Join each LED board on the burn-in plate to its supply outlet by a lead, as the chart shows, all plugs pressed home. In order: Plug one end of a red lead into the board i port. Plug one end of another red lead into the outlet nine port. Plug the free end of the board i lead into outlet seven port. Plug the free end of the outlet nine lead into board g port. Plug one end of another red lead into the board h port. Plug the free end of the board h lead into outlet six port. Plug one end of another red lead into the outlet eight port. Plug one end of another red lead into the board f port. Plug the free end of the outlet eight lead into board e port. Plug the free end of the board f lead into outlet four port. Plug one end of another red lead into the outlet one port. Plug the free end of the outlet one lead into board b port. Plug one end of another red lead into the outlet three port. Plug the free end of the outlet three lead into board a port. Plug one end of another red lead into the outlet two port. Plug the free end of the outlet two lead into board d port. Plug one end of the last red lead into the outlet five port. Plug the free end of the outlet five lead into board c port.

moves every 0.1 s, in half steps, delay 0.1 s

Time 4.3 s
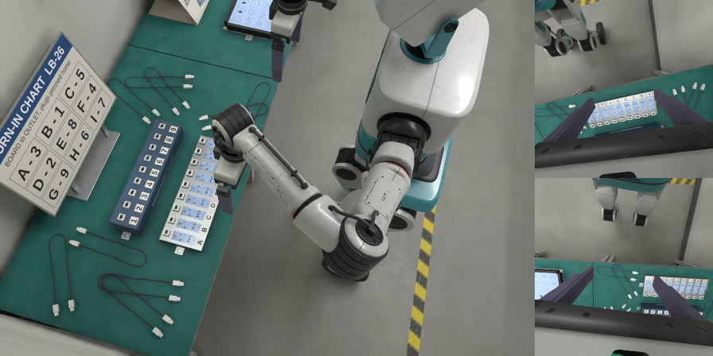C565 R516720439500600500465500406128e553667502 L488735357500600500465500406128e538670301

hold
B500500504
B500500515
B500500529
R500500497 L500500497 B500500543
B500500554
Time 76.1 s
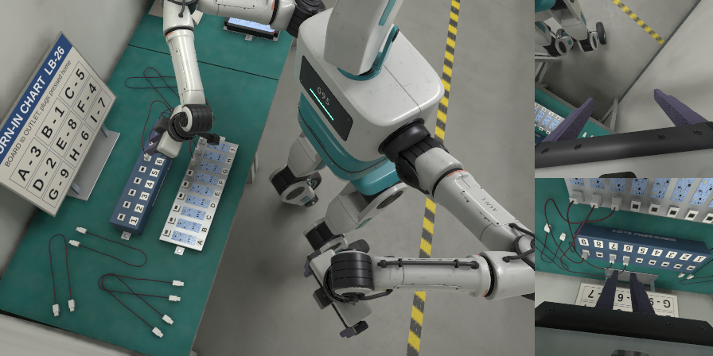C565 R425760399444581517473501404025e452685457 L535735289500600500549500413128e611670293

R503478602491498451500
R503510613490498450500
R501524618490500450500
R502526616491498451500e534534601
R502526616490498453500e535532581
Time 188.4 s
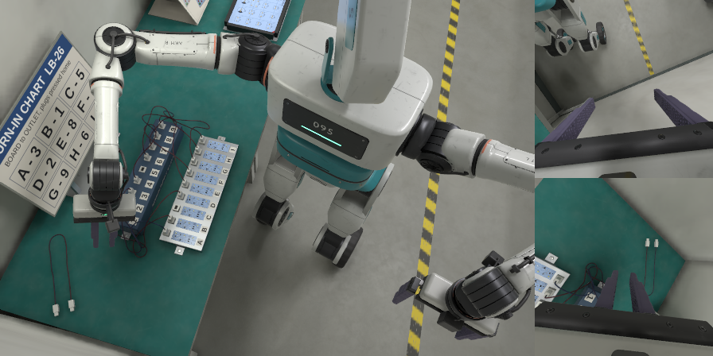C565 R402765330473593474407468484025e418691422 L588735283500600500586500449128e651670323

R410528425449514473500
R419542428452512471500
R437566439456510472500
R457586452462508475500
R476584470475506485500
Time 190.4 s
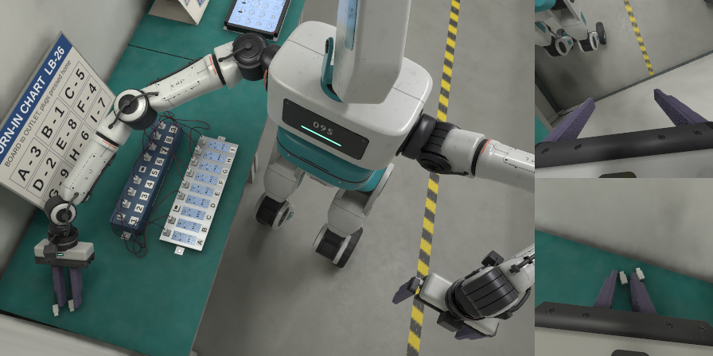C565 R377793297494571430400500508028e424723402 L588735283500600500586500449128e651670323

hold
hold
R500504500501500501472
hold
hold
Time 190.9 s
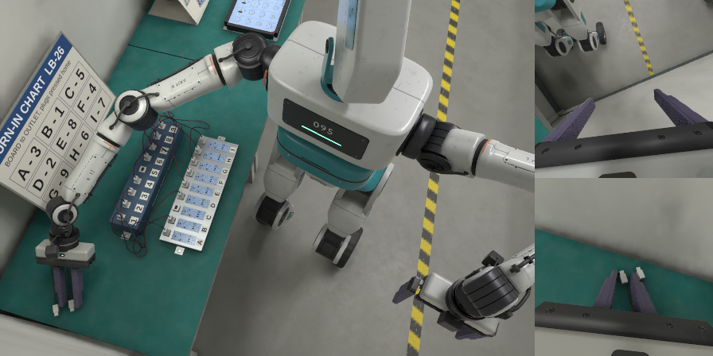C565 R377794297494571429400500509029e424724401 L588735283500600500586500449128e651670323

hold
hold
hold
R500474500
R501442501503498503500
R505412512510494518500
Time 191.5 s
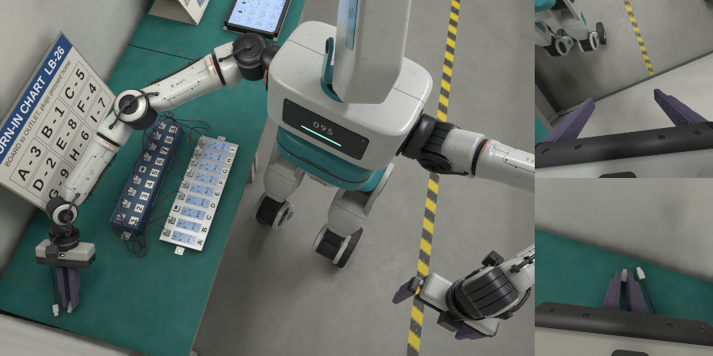C565 R377793297493571430400500509012e423723402 L587735283500600500586500449128e651670323

R514402530520488534500
R527414562528482542500
R537438588535478544500
R541462603539476543500e496432571
R544476608540476542500e501450564
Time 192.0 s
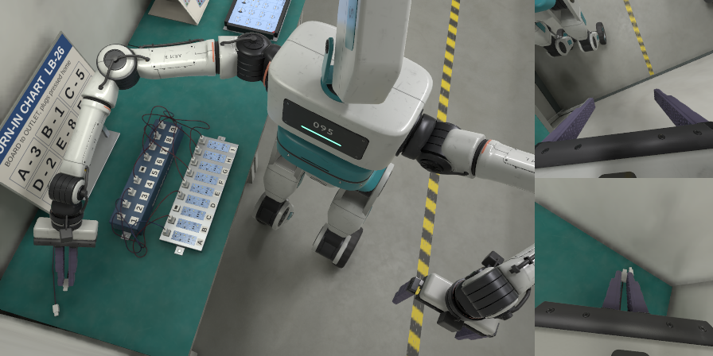C565 R382770309478579442406468493012e418699418 L588735283500600500586500449128e651670323

R547482611545476541500
R547484611548476538500e502494550
R545482610548474535500e503496543
R545482613551474532500e506490530
R545482613554476530500e503498521
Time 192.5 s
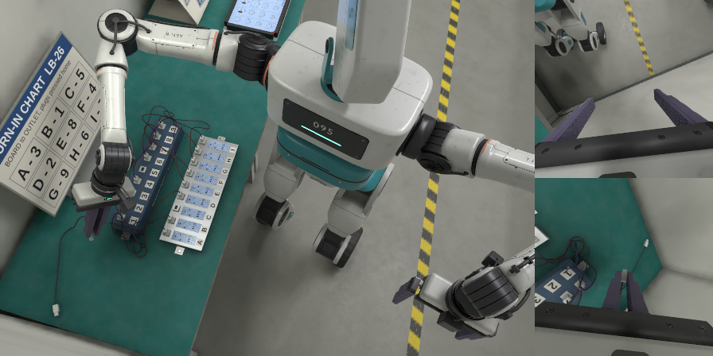C565 R394764336459584465426446459012e418692435 L588735283500600500586500449128e651670323

R545482613557476527500e501504513
R545484613558476523500e501498507
R545484613560476522500e503488497
R545490613561478517500
R544502608563480513500
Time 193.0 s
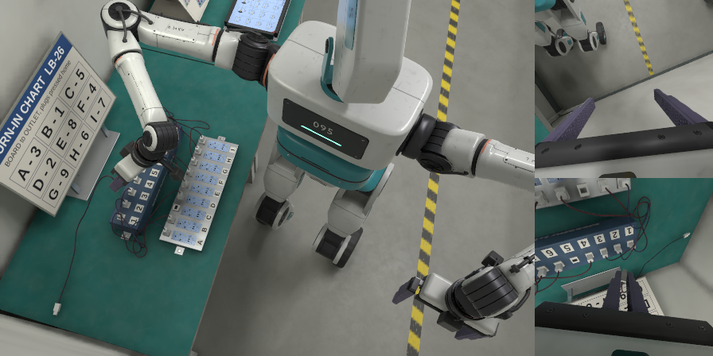C565 R406759367441581493455460420012e419692441 L587735283500600500586500449128e651670323

R537538588558484510500
R527572562546488507500
R514578533528492501500
R505564512
R501536501501500499500
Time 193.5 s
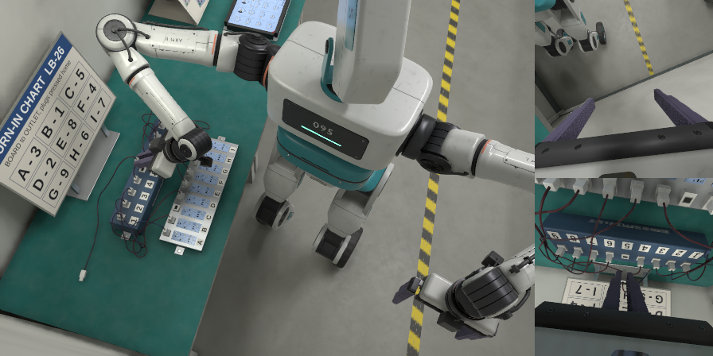C565 R416770390431570520473501404012e418693430 L588735282500600500586500449128e651670323

R500510500
hold
hold
R500504500
R499508499
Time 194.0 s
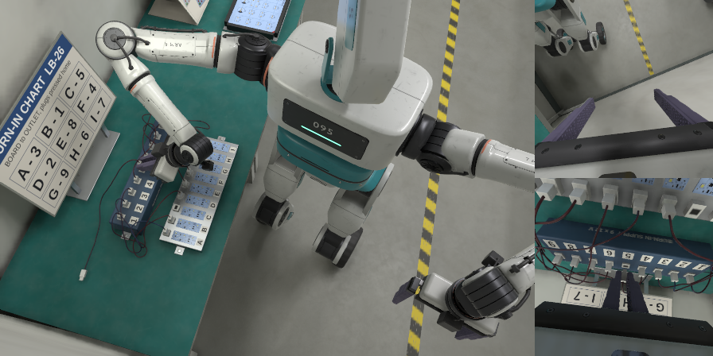C565 R416775390432570520473501404012e418695428 L588735283500600500586500449128e651670323

R500512500
R500514500e501496489
R500514500e501496489
R500514500e499502496
R500518500e500512494
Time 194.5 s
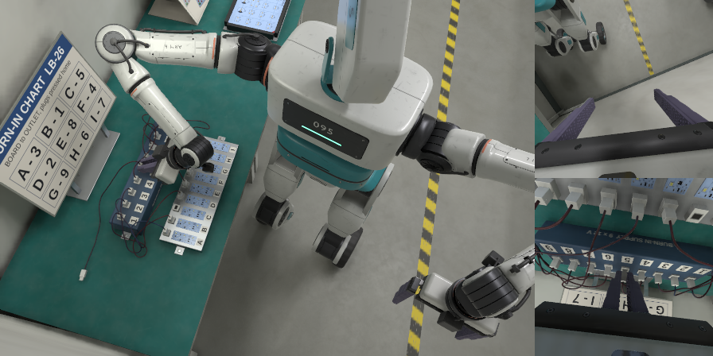C565 R416777390432570521473502404012e418695425 L588735283500600500586500449128e651670323

R500520500e499512499
R500522500e499504499
R501518501e500506500
R501516501e498508507
Re500504506
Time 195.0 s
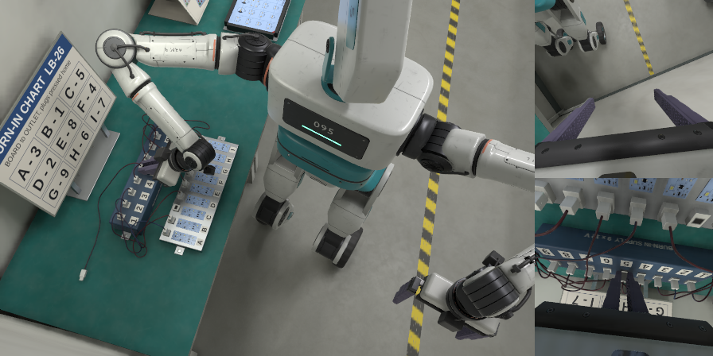C565 R416779390430569521473501404012e418696423 L588735283500600500586500449128e651670323

hold
hold
R501508501
R500500500499500493513
R501498499
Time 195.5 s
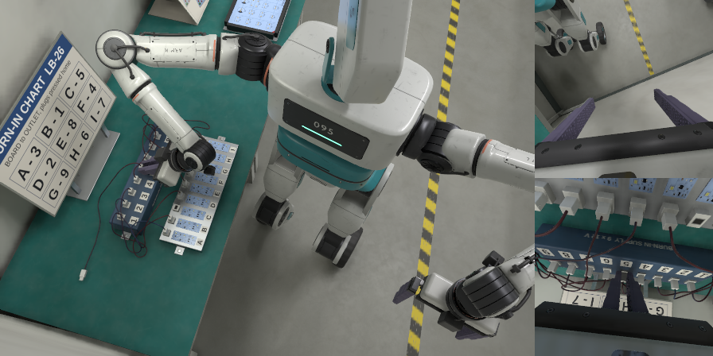C565 R416779390430569521473501404012e418696423 L588735283500600500586500449128e651670323

hold
hold
R503496500
R517480495
R530458489499500496500
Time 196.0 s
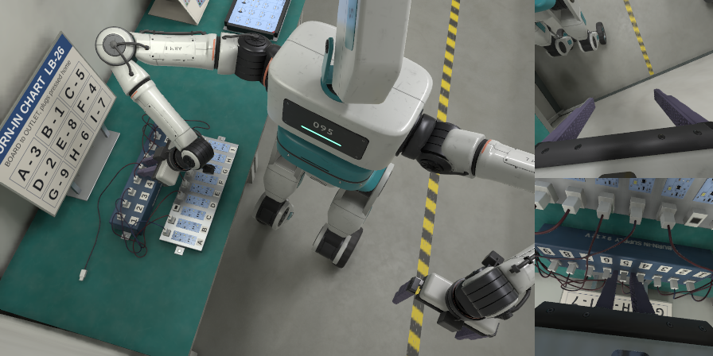C565 R416779390432570520473502404025e418696425 L588735283500600500586500449128e651670323

R529432485496502493500
R522418483490508492500
R514442471477522486500
R507474454463534477500
R500486443457540474500
